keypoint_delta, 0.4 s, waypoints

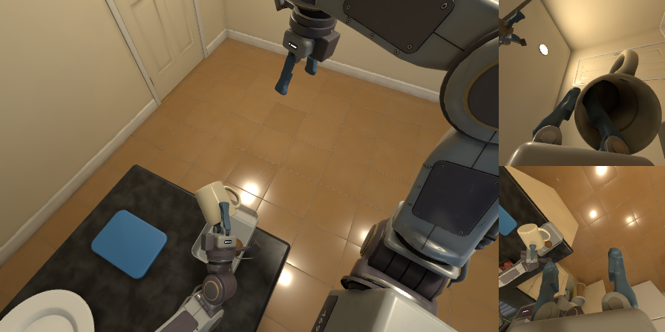R 91 283 357, -5 100 0, 73 3 68, 72. L -66 521 179, 1 -30 95, -51 82 26, 4. Base. Camera 1614, 0 87 49, 100 0 0

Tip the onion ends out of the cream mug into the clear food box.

R500500500 L496480510500536505493541513
